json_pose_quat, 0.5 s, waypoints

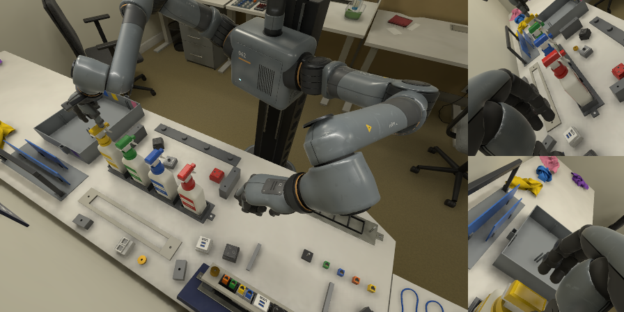R 661 -240 275, 1 -1 -100, 21 -98 1, 45, tips 17 16 123, 26 78 125, 6 78 125, -13 40 67. L 553 358 327, 2 -1 -100, -29 96 -2, 36, tips 17 -20 124, 26 -73 125, 6 -73 125, -13 -40 66. Base. Camera 755 463 794, -45 -41 -79, -67 74 0
{"right": {"position": [0.661, -0.240, 0.275], "rotation": [0.004, 0.994, 0.107, 0.003], "gripper": 0.045, "thumb": [0.017, 0.016, 0.123], "index": [0.026, 0.078, 0.125], "middle": [0.006, 0.078, 0.125], "ring": [-0.013, 0.040, 0.067]}, "left": {"position": [0.553, 0.358, 0.327], "rotation": [0.007, -0.146, 0.989, -0.008], "gripper": 0.036, "thumb": [0.017, -0.020, 0.124], "index": [0.026, -0.073, 0.125], "middle": [0.006, -0.073, 0.125], "ring": [-0.013, -0.040, 0.066]}, "base": [0.000, 0.000, 0.000]}

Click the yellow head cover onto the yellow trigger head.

{"right": {"position": [0.602, -0.300, 0.335], "rotation": [0.002, 0.994, 0.107, -0.001]}, "left": {"position": [0.552, 0.357, 0.328], "rotation": [0.008, -0.146, 0.989, -0.008], "index": [0.026, -0.074, 0.124], "middle": [0.006, -0.074, 0.125], "ring": [-0.013, -0.041, 0.065]}}
